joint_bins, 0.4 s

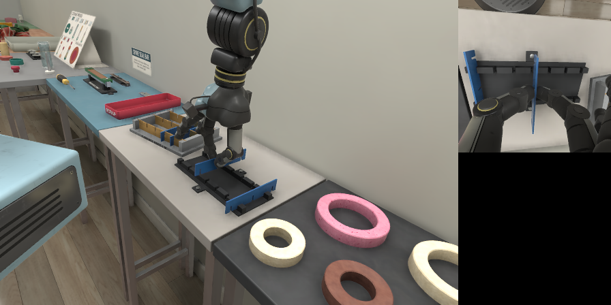R joints 42 27 16 133 0 20 -84, 489 -196 951, 8 10 -99, 57 81 12, 0, tips 0 -10 175, 30 114 165, 0 9 177, -30 115 165. Torso joints 568. Camera -65 -345 1262, 87 19 -46, 26 -96 8

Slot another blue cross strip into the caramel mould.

103 121 132 116 127 143 147 0 128 128 128 128 120 133 128 128 128 128 120 133 128
